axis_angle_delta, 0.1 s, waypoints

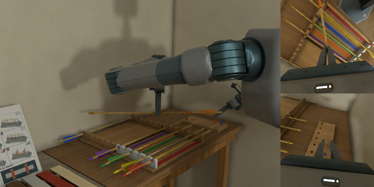R 721 -248 66, 65 38 -66, 50 -87 0, 24. L 637 181 148, 0 0 -100, -94 34 0, 7. Base. Camera -620 803 581, 90 -38 -23, -39 -92 0

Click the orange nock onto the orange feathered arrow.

right position: 0.0 0.0 -1.0; rotation: 0.55 -0.42 -0.72 0.2
left position: 0.0 0.0 0.0; rotation: -0.05 0.06 -1.00 0.9; gripper: 0.0
base: 0.0 0.0 0.0
